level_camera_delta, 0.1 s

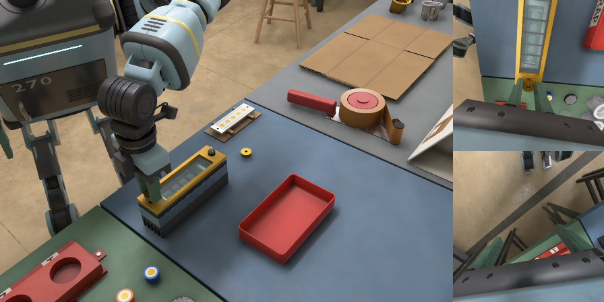R -515 557 633, 0 100 0, 91 0 40, 110. L -176 607 583, 1 100 0, 67 0 -74, 23. Base. Camera 715, -4 66 75, 100 5 0

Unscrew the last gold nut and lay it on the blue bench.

R500500500 L500500500500507500496 B500500500
